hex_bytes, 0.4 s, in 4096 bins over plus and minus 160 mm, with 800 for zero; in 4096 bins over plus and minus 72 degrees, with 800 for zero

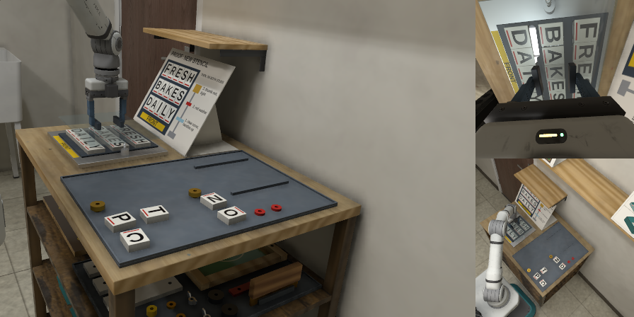R -357 354 1196, -2 100 1, 80 1 60, 81. Base. Camera 434, 3 35 94, 100 -9 0

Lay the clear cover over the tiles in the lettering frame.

8027FF8588008008005A2800800800
